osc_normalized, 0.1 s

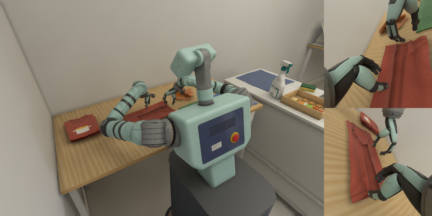R 537 -83 852, 0 0 -100, 69 73 0, 33, tips 13 16 104, 18 62 105, 4 62 105. L 582 61 860, -1 0 -100, -81 58 1, 34, tips 12 -16 105, 18 -63 105, 3 -63 105. Base. Camera -401 466 1523, 74 -39 -55, -48 -87 -4

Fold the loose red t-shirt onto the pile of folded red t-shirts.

[-0.009, 0.002, 0.002, 0.007, 0.003, 0.061, 0.16, 0.000, 0.000, 0.000, 0.000, 0.000, 0.000, 0.000, 0.000, 0.000, 0.036, -0.068, -0.009, 0.007, -0.009, -0.087, 0.15, 0.000, 0.000, 0.000, 0.000, 0.000, 0.000, 0.000, 0.000, 0.000, 0.000, 0.000, 0.000]
